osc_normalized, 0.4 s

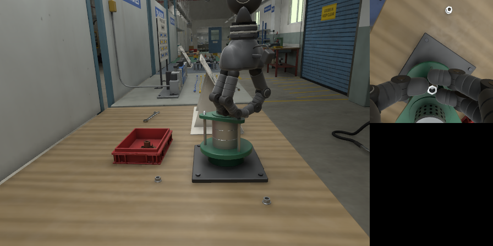R 230 -753 150, 0 0 -100, 75 -67 0, 3, tips 0 -15 159, 15 4 158, -15 17 161. Base. Camera 857 -640 329, -88 -37 -29, -37 93 -4

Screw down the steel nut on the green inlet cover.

[0.000, 0.000, 0.000, 0.000, 0.000, 0.000, 0.75, 0.000, -0.064, 0.007, 0.000, 0.078, 0.003, 0.000, 0.065, 0.000, 0.000, 0.000, 0.000]
